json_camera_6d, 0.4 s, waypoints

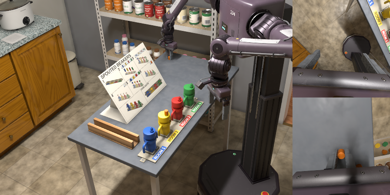R 160 -276 2390, 9 81 57, -75 -33 58, 18. L 295 45 1427, 8 81 58, -30 -53 79, 110. Base. Camera 1183, -8 -81 -58
{"right": {"position": [0.160, -0.276, 2.390], "rotation": [-0.657, 0.479, -0.582, -0.749, -0.327, 0.576], "gripper": 0.018}, "left": {"position": [0.295, 0.045, 1.427], "rotation": [-0.951, 0.237, -0.200, -0.299, -0.532, 0.792], "gripper": 0.110}, "base": [0.000, 0.000, 0.000]}

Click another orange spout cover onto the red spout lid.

{"right": {"position": [0.159, -0.292, 2.371], "rotation": [-0.650, 0.482, -0.587, -0.755, -0.322, 0.572], "gripper": 0.009}, "left": {"position": [0.295, 0.045, 1.427], "rotation": [-0.951, 0.237, -0.200, -0.299, -0.533, 0.791], "gripper": 0.110}, "base": [0.000, 0.000, 0.000]}
